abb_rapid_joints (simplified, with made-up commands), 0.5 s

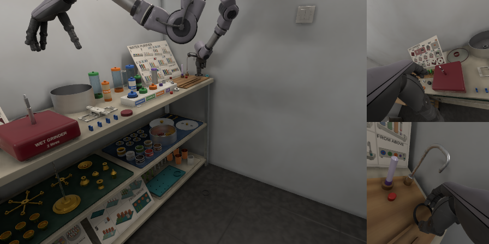R joints -28 37 54 -6 -34 114, 94 -704 867, 0 -1 -100, -6 -100 1, 41, tips 15 19 124, 23 74 125, 5 77 125, -12 43 56, -28 40 51. L joints 19 3 107 3 -89 1, 554 285 1185, 0 0 -100, -100 0 0, 96, tips 15 12 123, 26 -105 124, 5 -106 125, -16 -106 122, -40 -102 103. Torso joints 717. Base. Camera 154 991 1252, 4 -91 -42, -100 -3 -3
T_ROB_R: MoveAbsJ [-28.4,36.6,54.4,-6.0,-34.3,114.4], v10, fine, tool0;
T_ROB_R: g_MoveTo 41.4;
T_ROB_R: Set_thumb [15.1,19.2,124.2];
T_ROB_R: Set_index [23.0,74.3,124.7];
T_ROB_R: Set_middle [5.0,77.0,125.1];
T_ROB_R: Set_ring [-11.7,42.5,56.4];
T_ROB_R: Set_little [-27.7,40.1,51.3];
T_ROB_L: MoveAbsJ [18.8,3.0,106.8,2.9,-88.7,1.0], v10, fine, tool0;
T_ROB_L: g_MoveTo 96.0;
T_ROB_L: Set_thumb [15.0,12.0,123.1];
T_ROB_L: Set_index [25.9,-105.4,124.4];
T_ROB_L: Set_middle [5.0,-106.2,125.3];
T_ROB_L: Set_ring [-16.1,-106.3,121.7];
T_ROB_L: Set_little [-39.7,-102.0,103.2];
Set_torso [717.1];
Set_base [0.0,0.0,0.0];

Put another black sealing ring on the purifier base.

T_ROB_R: MoveAbsJ [-40.4,35.8,86.2,-8.2,-57.0,120.0], v300, fine, tool0;
T_ROB_R: g_MoveTo 26.6;
T_ROB_R: Set_thumb [15.8,26.8,123.1];
T_ROB_R: Set_index [23.3,73.3,124.7];
T_ROB_R: Set_middle [5.0,72.4,124.2];
T_ROB_R: Set_ring [-11.6,42.6,56.3];
T_ROB_R: Set_little [-27.5,40.4,51.5];
Set_base [0.0,-0.1,0.0];
